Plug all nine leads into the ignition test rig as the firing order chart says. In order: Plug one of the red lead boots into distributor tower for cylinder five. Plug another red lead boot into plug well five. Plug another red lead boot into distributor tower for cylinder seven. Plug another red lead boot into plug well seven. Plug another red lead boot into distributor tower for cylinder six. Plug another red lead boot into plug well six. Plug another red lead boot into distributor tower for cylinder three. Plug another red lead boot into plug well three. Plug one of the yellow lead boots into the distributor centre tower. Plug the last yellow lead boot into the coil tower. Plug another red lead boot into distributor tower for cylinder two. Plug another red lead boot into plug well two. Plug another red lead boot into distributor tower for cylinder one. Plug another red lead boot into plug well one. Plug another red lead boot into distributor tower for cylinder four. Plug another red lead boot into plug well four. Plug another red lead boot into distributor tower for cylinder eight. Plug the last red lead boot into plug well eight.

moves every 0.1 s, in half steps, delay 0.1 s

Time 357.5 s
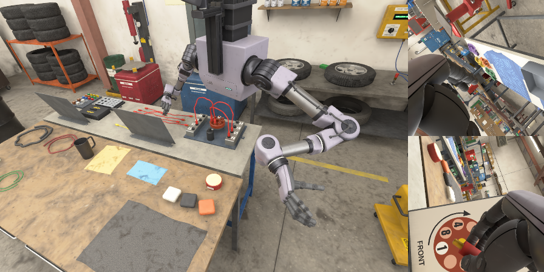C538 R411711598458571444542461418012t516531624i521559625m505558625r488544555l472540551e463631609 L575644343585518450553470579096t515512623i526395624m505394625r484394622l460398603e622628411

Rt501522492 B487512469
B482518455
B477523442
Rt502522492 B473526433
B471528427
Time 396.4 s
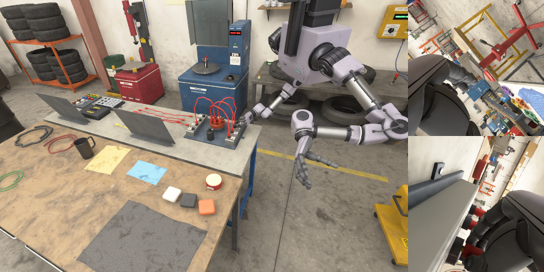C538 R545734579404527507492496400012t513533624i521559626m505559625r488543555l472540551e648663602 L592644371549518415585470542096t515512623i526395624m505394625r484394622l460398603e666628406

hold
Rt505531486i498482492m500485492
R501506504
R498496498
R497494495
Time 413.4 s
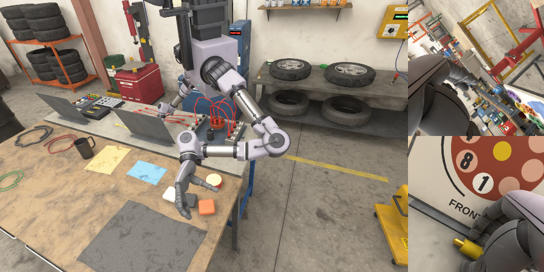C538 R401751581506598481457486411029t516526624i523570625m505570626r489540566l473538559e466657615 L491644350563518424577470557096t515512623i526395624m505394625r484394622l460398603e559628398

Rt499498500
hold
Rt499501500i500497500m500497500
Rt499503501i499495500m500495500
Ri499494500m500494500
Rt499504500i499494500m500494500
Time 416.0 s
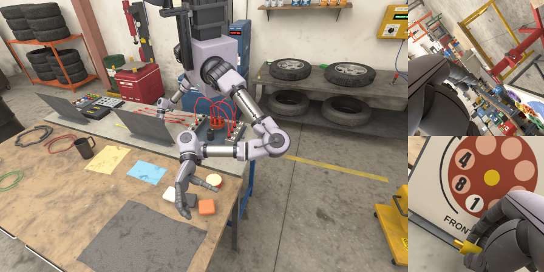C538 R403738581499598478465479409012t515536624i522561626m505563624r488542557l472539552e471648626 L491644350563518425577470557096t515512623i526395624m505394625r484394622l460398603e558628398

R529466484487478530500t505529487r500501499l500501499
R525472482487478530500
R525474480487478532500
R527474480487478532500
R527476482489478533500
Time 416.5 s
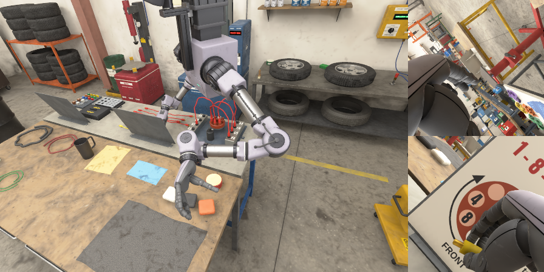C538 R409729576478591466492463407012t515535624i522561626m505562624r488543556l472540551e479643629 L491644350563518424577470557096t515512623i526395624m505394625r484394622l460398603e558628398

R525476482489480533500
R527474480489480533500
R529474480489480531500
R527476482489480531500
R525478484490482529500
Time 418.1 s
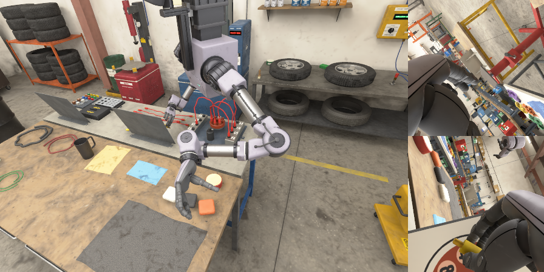C538 R420718569454568444535456417012t516535624i522562626m505562624r488543556l472540551e488641632 L492644351563518424577470557096t515512623i526395624m505394625r484394622l460398603e560628400

B466482500
B459477500
B452474500
B446471500
B443469500
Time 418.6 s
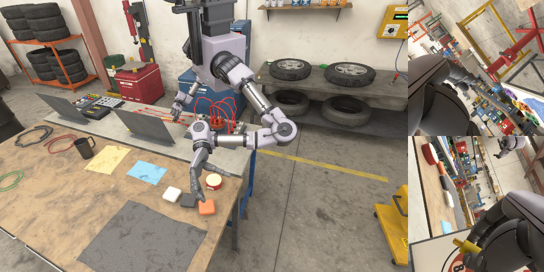C538 R434718588454569444535456417011t516535624i522562626m505562624r488543556l472540551e503641652 L506644370563518425577470557096t515512623i526395624m505394625r484394622l460398603e575628420

B439466500
Rt503529487i498481492 B438466500
B438466500
B438466500
B440467500
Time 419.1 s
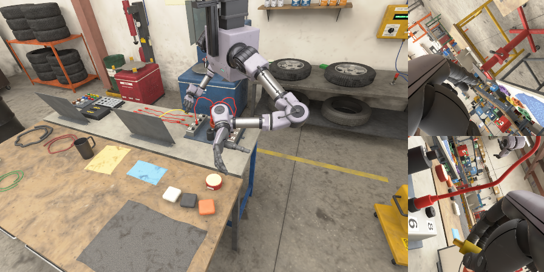C538 R456718617454568444535456417011t515535624i522561625m505562624r488543556l472540551e525641681 L528644399563518425577470557096t515512623i526395624m505394625r484394622l460398603e597628450

B444469500
B450473500
B454475500
B461479500
B470483500
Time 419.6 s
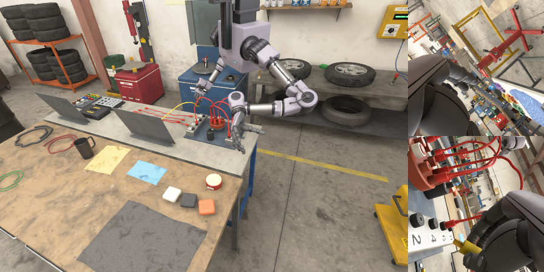C538 R475718642454569444535456417011t515535624i522561625m505562624r488543556l472540551e542641705 L546644425563518424577470557096t515512623i526395624m505394625r484394622l460398603e615628474

B479488500
B487493500
hold
hold
hold
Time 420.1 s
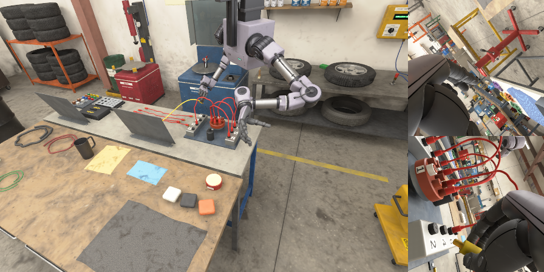C538 R480718650454569444535456417011t515535624i522561625m505562624r488543556l472540551e546641711 L552644432563518424577470557096t515512623i526395624m505394625r484394622l460398603e619628480

hold
hold
hold
hold
hold
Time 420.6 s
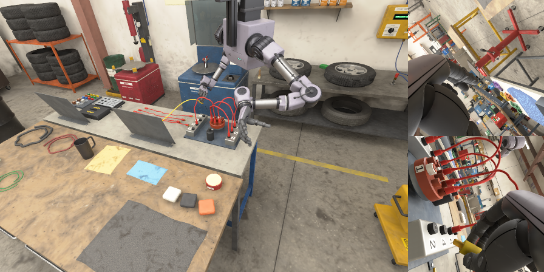C538 R480718649454568444535456417012t515535624i522561625m505562624r488543556l472540551e546641711 L551644432563518424577470557096t515512623i526395624m505394625r484394622l460398603e619628479

hold
hold
hold
R514500488499496508500
R530500474496494516500
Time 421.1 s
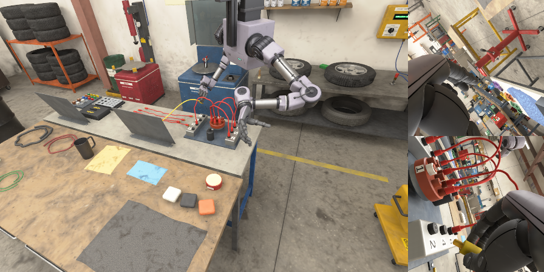C538 R480718649454568444536456418012t515535624i522561625m505562624r488543556l472540551e547641711 L551644432563518424577470557096t515512623i526395624m505394625r484394622l460398603e619628480

R547500461494490523500
R554500454493488529500
R556498450493486531500
R560498449493486533500
R562498449493486533500
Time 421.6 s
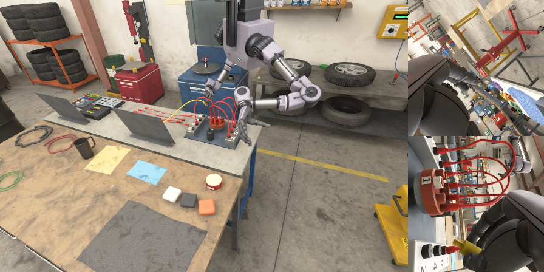C538 R492717638445553435553463424012t515535624i522561625m505562624r488543556l472540551e559645703 L552644432563518424577470557096t515512623i526395624m505394625r484394622l460398603e619628480

R562498449493486533500
R561496447493486533500
R559496446493486533500
R559496446493484533500
R557498442493484533500
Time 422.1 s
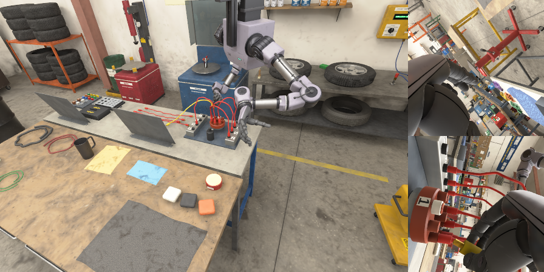C538 R508715623440530426571478433011t515535624i522561625m505562624r488543556l472540551e571648691 L552644432563518424577470557096t515512623i526395624m505394625r484394622l460398603e619628480

R550500435493486533500
R540502425493486531500
R508508424495490521500
R474514429
R464516444500498502500
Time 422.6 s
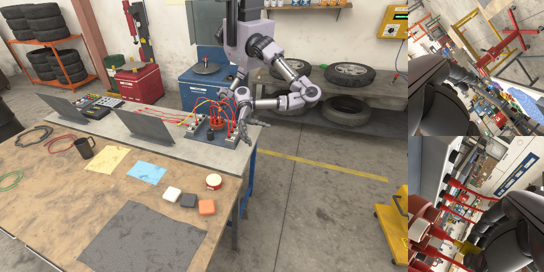C538 R517716605442511419581494441011t515535624i522561625m505562624r488543556l472540551e575655676 L552644432563518424577470557096t515512623i526395624m505394625r484394622l460398603e619628480

R474516460
R487510480
hold
hold
hold
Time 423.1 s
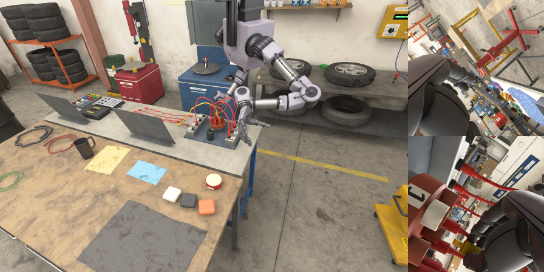C538 R512718598443511419581494442011t515535624i522561625m505562624r488543556l472540551e572658672 L552644432563518424577470557096t515512623i526395624m505394625r484394622l460398603e619628480

hold
hold
hold
hold
hold
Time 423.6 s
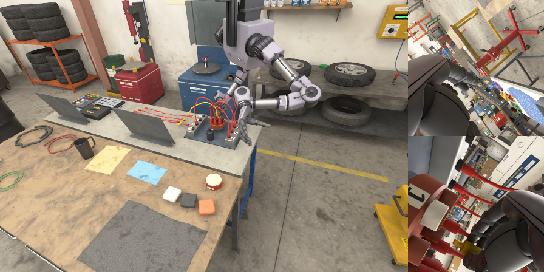C538 R512718598443511419581494442011t515535624i522561625m505562624r488543556l472540551e572658672 L552644432563518424577470557096t515512623i526395624m505394625r484394622l460398603e619628480

R500504500510500502500
R500506502518500501500
R502508502522500499500
R502508502520500499500
R502510500512500500500
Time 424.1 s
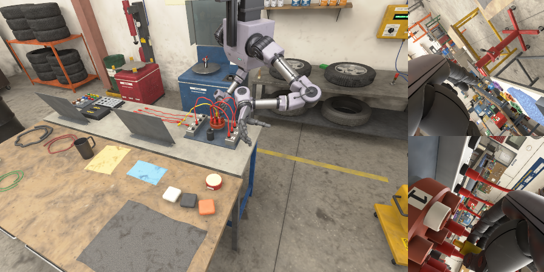C538 R512720598443521421581502442011t515535624i522561625m505562624r488543556l472540551e574656674 L551644432563518424577470557096t515512623i526395624m505394625r484394622l460398603e619628480

R500512500
R498516500
R498516500
hold
hold
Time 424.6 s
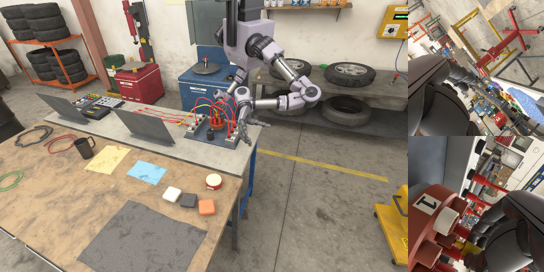C538 R512723598443523421581503442011t513535624i522561625m505562624r488543556l472540551e573657673 L552644432563518424577470557096t515512623i526395624m505394625r484394622l460398603e619628480

R502508502t507529487
hold
hold
R502502502
R502496500
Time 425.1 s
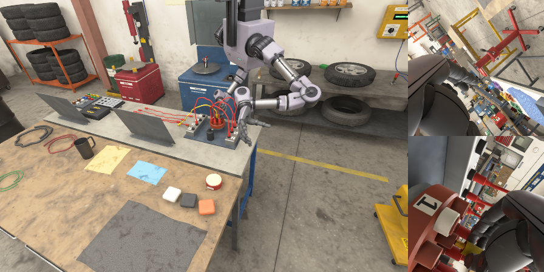C538 R512722598443524422581503442011t514535624i522561625m505562624r488543556l472540551e574657673 L551644432563518424577470557096t515512623i526395624m505394625r484394622l460398603e619628480

R502496500
R502500498
R502506500
R500512500
hold
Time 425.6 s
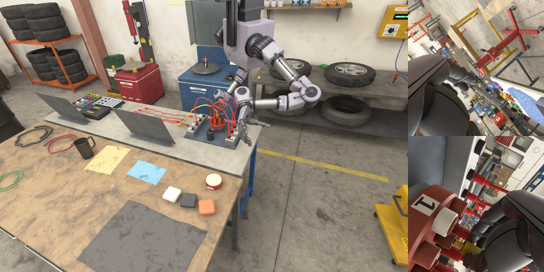C538 R512722598443524422581503442011t515535624i522561625m505562624r488543556l472540551e574657673 L551644432563518424577470557096t515512623i526395624m505394625r484394622l460398603e619628479

R502510500
hold
hold
R502500502
R502492502
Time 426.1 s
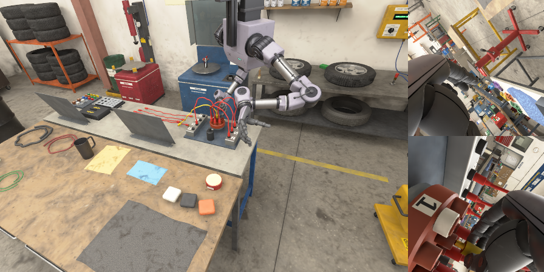C538 R512722598443524422581503442011t514535624i522561625m505562624r488543556l472540551e574657673 L551644432563518424577470557096t515512623i526395624m505394625r484394622l460398603e619628480

R500486502
R498482500t505526489i499483494m500490495
Rt505525490i499484494m500491496
R500496500t504525490
R500498500
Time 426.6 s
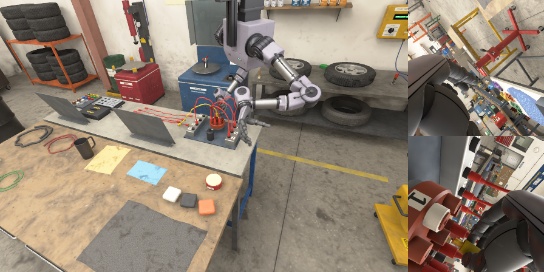C538 R512720598443524422581503442012t517535624i522561626m505561624r488543556l472540551e575656674 L551644432563518424577470557096t515512623i526395624m505394625r484394622l460398603e619628479

hold
hold
R502502498504500511500
R505504495507500517500
R507508495506500513500t501525489
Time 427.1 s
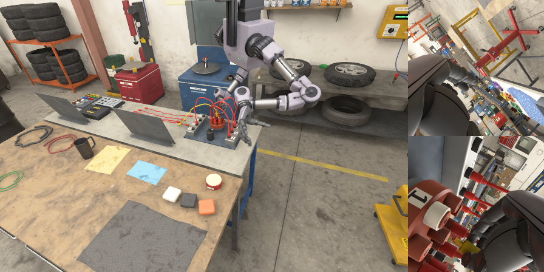C538 R512720598441523422581510442012t517535624i522561626m505561624r488543556l472540551e576655674 L551644432563518424577470557096t515512623i526395624m505394625r484394622l460398603e619628479

R502512498
R500516500
R500516500
R500510500t503528488i499482493m500490496
Rt504530487i499482493m500489495
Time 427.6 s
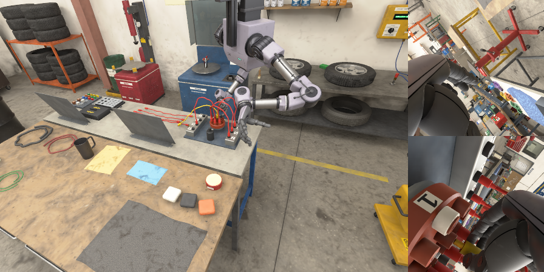C538 R513723597441522422580512442012t515534624i522561625m505561624r488543556l472540551e576656672 L551644432563518424577470557096t515512623i526395624m505394625r484394622l460398603e619628480

hold
hold
hold
R500508502
R499512504
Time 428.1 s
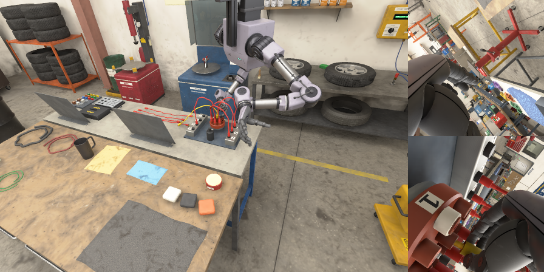C538 R513723597441522423580512442012t514534624i522561625m505561624r488543556l472540551e575656672 L551644432563518424577470557096t515512623i526395624m505394625r484394622l460398603e619628480

R499514504
R499516506
R499518506
R499518506
R499518506t505530486i499483494
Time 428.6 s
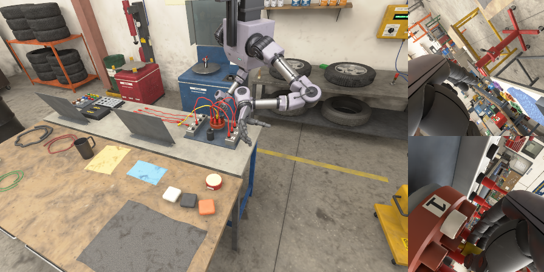C538 R512725598441521422581512442011t513535624i522561625m505561624r488543556l472540551e574657672 L552644432563518424577470557096t515512623i526395624m505394625r484394622l460398603e619628480

R499518508
R497518506
hold
R500508502
R500500498
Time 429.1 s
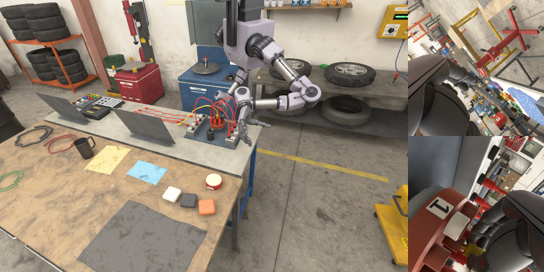C538 R512725598441521422581512442011t511535624i522561626m505562624r488543556l472540551e574657672 L552644432563518424577470557096t515512623i526395624m505394625r484394622l460398603e619628480

R501500496
hold
hold
R500500498500500500500
hold
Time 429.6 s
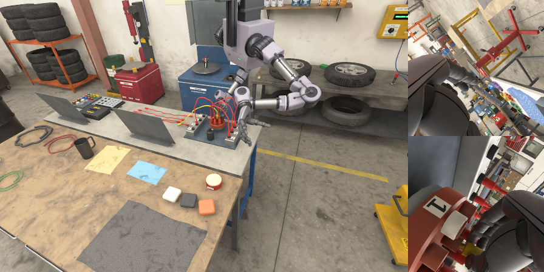C538 R512725598441522422581512442011t512535624i522561626m505561624r488543556l472540551e575657672 L551644432563518424577470557096t515512623i526395624m505394625r484394622l460398603e619628479

hold
hold
R500500498t505530486
hold
hold
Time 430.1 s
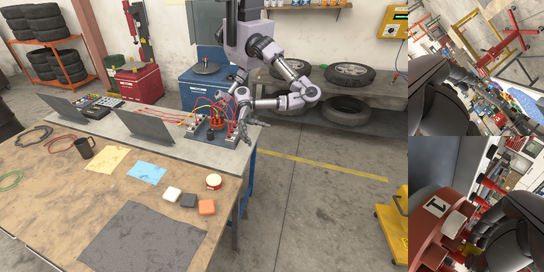C538 R512725598441522422581512442011t513535624i522561626m505561624r488543556l472540551e575657672 L551644432563518424577470557096t515512623i526395624m505394625r484394622l460398603e619628479

hold
Rt504529487i499484493m500489495
Rt502514495i499492497m500495498
Rt501500500i500500501m500499500
R500500500t501500500i500501500m500501500
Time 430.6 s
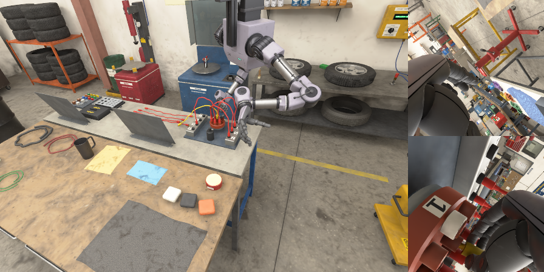C538 R512725598441522422581512442013t512533624i522561626m505562624r488543556l472540551e575657672 L551644432563518424577470557096t515512623i526395624m505394625r484394622l460398603e619628479

Rt500500499i500501500
Rm500502500
Rt500500499i500502500m500502500
Rt500496500i501506500m500505500r500500501l500500501
Rt501495501i500505500r500499505l500499504
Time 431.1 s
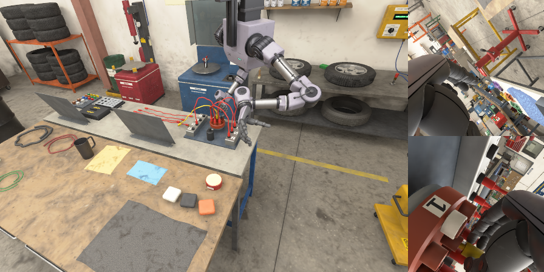C538 R512725598441522422581512442020t513530624i522565626m505565624r488543556l472540551e575657672 L551644432563518424577470557096t515512623i526395624m505394625r484394622l460398603e619628479

Rt502495501i500502500m500502501r500497506l501497505
Rt502498501r500498507l501498506
R502502500t501500500m500499501r500499505
R504504503502500500500l500500503
R505504505t500501500r500500502
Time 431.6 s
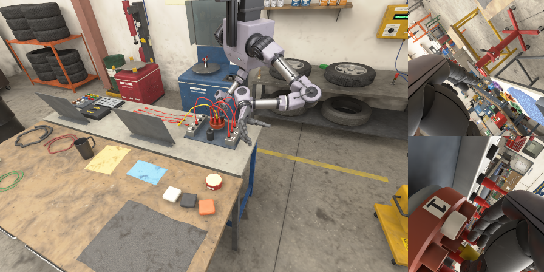C538 R513725598441522423581512442026t515526625i522567626m505567625r489540565l473538558e575657672 L551644432563518424577470557096t515512623i526395624m505394625r484394622l460398603e619628479

R505502507
R507500509490498497500
R506498511475496490500
R502498510475498490500
hold
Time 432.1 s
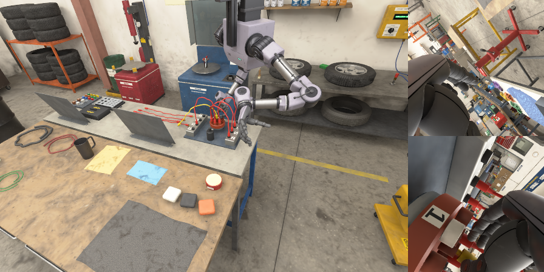C538 R514725600443516419582501442025t515527625i522567626m505566625r489540566l473538559e572658672 L551644432563518424577470557096t515512623i526395624m505394625r484394622l460398603e619628479

hold
R500500500498500500500
R496500499493500495500
R492500497488500488500
R489498494484498485500
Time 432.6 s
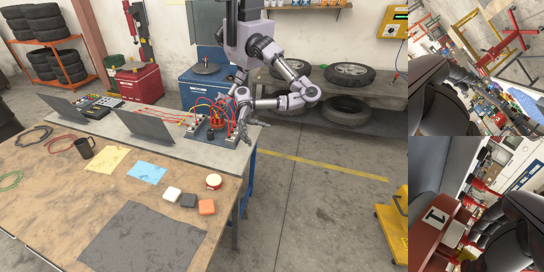C538 R514725600444513419582495443025t515527625i522567626m505566625r489540566l473538559e570660671 L552644432563518424577470557096t515512623i526395624m505394625r484394622l460398603e619628480

R489498492484500485500
R491500493491500491500
R493500491
hold
hold
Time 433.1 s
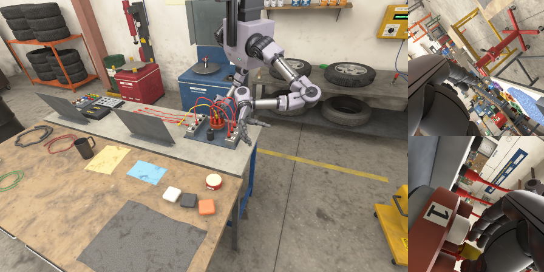C538 R512724598445511417581485444025t515527625i522567626m505566625r489540566l473538559e567662669 L551644432563518424577470557096t515512623i526395624m505394625r484394622l460398603e619628480

hold
Rt500503500i500497500m500498500
Rt500506500i499493500m500495500
Rm500495500
Rt500506500i499493500m500494500
Rt500500499m500499500
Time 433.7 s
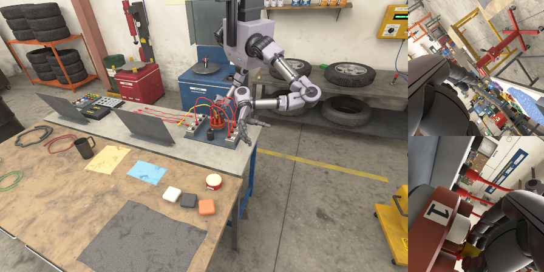C538 R512724598445511417581485444015t515531625i522561626m505562626r489540566l473538559e567662669 L552644432563518424577470557096t515512623i526395624m505394625r484394622l460398603e619628480

Rt501513496i499493497m500495497r500500499l500500499
Rt503525490i499488494m500489494r500500497l500500497
R498500500t504534485i499483492m500485492
Rt504532486m500486493r500500497l500500498
Rr500500497l500500498
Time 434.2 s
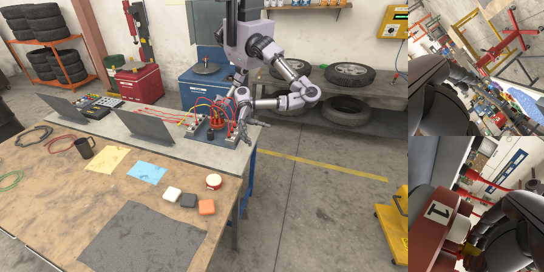C538 R511724598445511417581485444012t514533624i522559625m505560625r489540563l473538556e567662669 L552644432563518424577470557096t515512623i526395624m505394625r484394622l460398603e619628480

Rr500500497l500500498
Rr500500497l500500498
hold
Rt505531486r500501497l500501498
R500500498505500507500
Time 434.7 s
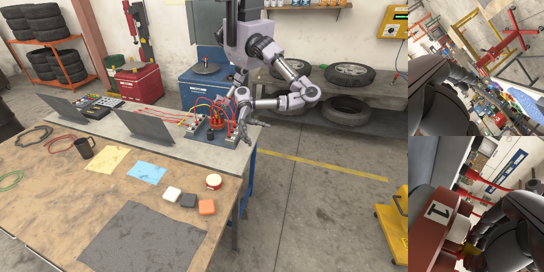C538 R511724598445511417581485444012t514533624i522559625m505560625r489540558l473538553e567662669 L551644432563518424577470557096t515512623i526395624m505394625r484394622l460398603e619628480

R502502498510500512500
R504504499514500514500r500501499l500501498
R504506499514500514500
R502508500511500510500
R502512502r500501499l500501500
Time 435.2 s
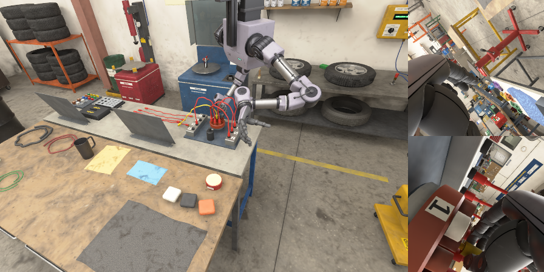C538 R512724598443513419582499443011t514534624i522560625m505560625r488542556l472540551e570660670 L552644432563518424577470557096t515512623i526395624m505394625r484394622l460398603e619628480

R499516504
R499518504
R497520506
R497518506
R497514506
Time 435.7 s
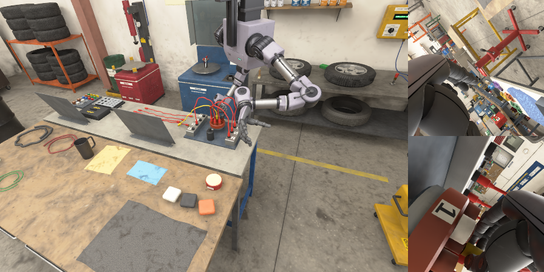C538 R512726598444512418582499443011t513534624i522560625m505561625r488543556l472540551e569661670 L552644432563518424577470557096t515512623i526395624m505394625r484394622l460398603e619628480

hold
R500504500
R501496496
R501494496
R501496496
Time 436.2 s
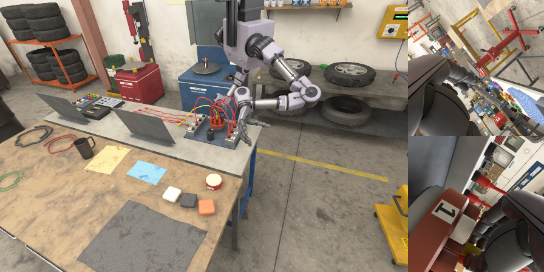C538 R512726598443514419582500443012t515534624i522560625m505560624r488543556l472540551e570661670 L551644432563518424577470557096t515512623i526395624m505394625r484394622l460398603e619628480

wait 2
Rt501516494i499491497m500493497
Rt499500500i500499500m500499500
Rt500499500i500501500m500501500
hold
Rt500501500i500501500m500501500
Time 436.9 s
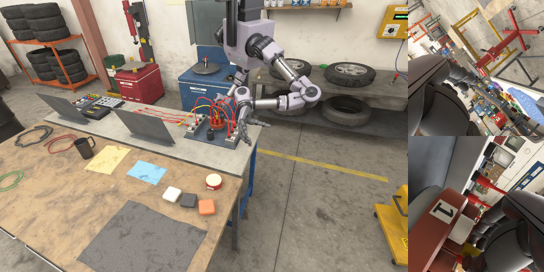C538 R512725598443514419582500443016t516531624i522562626m505562625r488543556l472540551e570660670 L551644432563518424577470557096t515512623i526395624m505394625r484394622l460398603e619628479

Rt500500499i500501500m500501500
Rt500497500i500504500m500504500
hold
Rt499497500m500502500
Rt499499500r500499502l500499502
R507496509r500498506l501498505
R516486527r500497507l501498506
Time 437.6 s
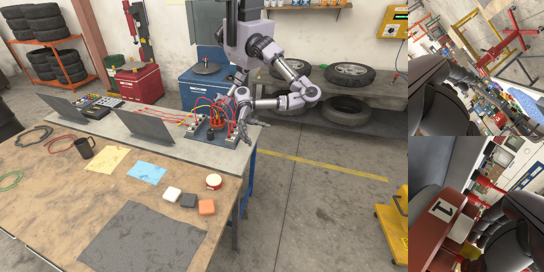C538 R512725597443514419582500443023t515527624i522565626m505565625r488542557l472540552e570660670 L551644432563518424577470557096t515512623i526395624m505394625r484394622l460398603e619628480

R529482551502498500500m500500501r500499506
R537482573502496498500r500500504l500499503
R529486587509490497500r500500503
R509494597517482495500l500500502
R489498599525476494500
